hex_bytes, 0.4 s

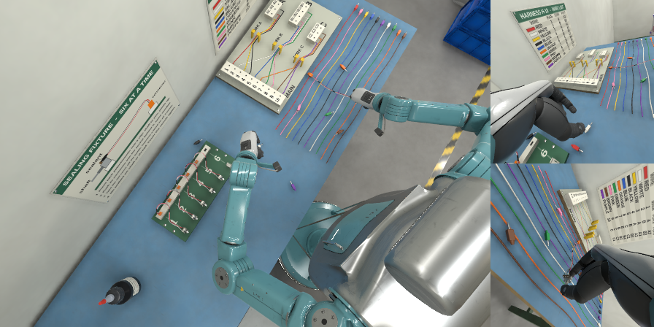R 424 1072 459, 28 91 31, -81 5 58, 8, tips 15 30 124, 15 62 125, 7 44 65. L 44 984 257, 33 94 9, 27 0 -96, 13, tips 15 -27 124, 16 -67 125, 6 -44 74. Base. Camera 1139, 0 98 20, 100 0 0

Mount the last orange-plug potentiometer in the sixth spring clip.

7609475F7890B3461BFFF80080080080080080080180D7EC7F57FF81F800800800DB8800800800800800800800800800800800800
